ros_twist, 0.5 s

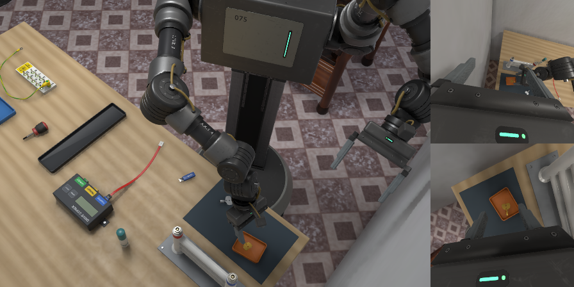R 563 104 109, 19 28 -94, 82 -58 0, 67. L 541 297 472, 71 -37 -60, -46 -89 0, 110. Camera 1064 74 1270, -55 -11 -83, -25 97 4

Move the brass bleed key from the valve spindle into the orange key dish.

right_twist: {linear: {x: -0.003, y: -0.002, z: 0.013}, angular: {x: 0.00, y: 0.00, z: 0.00}}
right_gripper: {position: 0.067}
left_twist: {linear: {x: 0.000, y: 0.000, z: 0.000}, angular: {x: 0.00, y: 0.00, z: 0.00}}
left_gripper: {position: 0.110}
